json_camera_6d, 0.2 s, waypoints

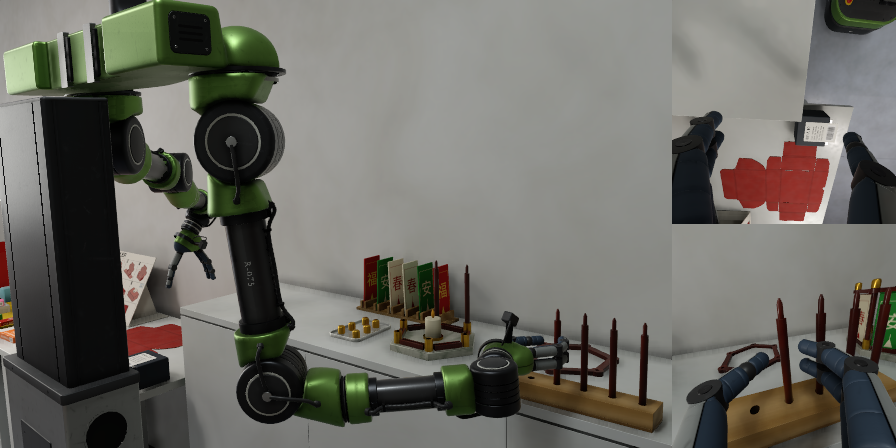R 388 220 1159, 82 -11 56, 57 9 -82, 32, tips 0 -25 145, 12 24 146, -12 24 147. L -448 169 1951, 3 99 14, -71 12 -70, 126, tips 0 75 145, 12 -74 147, -12 -74 147. Base. Camera 509, -3 -99 -14
{"right": {"position": [0.388, 0.220, 1.159], "rotation": [-0.035, -0.990, -0.136, 0.568, 0.092, -0.818], "gripper": 0.032, "thumb": [0.000, -0.025, 0.145], "index": [0.012, 0.024, 0.146], "middle": [-0.012, 0.024, 0.147]}, "left": {"position": [-0.448, 0.169, 1.951], "rotation": [0.706, 0.073, -0.705, -0.708, 0.120, -0.696], "gripper": 0.126, "thumb": [0.000, 0.075, 0.145], "index": [0.012, -0.074, 0.147], "middle": [-0.012, -0.074, 0.147]}, "base": [0.000, 0.000, 0.000]}

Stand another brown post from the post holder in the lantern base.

{"right": {"position": [0.403, 0.219, 1.169], "rotation": [-0.034, -0.990, -0.136, 0.569, 0.092, -0.817], "gripper": 0.032, "thumb": [0.000, -0.025, 0.145], "index": [0.012, 0.024, 0.146], "middle": [-0.012, 0.025, 0.146]}, "left": {"position": [-0.448, 0.169, 1.951], "rotation": [0.706, 0.072, -0.705, -0.708, 0.120, -0.696], "gripper": 0.126, "thumb": [0.000, 0.075, 0.145], "index": [0.012, -0.074, 0.147], "middle": [-0.012, -0.074, 0.147]}, "base": [0.000, 0.000, 0.000]}
